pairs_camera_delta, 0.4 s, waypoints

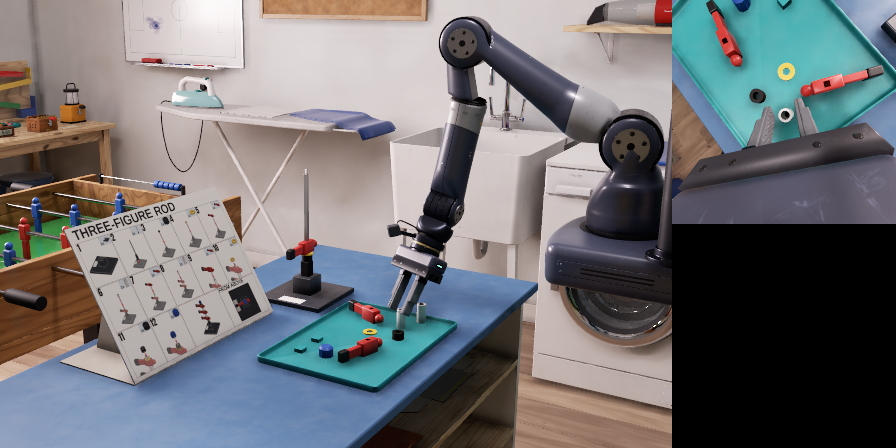R 132 170 1745, -41 91 -5, -57 -22 79, 32. Base. Camera 1407, 0 -97 -26

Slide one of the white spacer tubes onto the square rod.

position x=+1 y=+12 z=+3 rotation rx=-0.2 ry=+0.0 rz=+0.0 | base forward=+0 left=+0 turn_left=+0.0
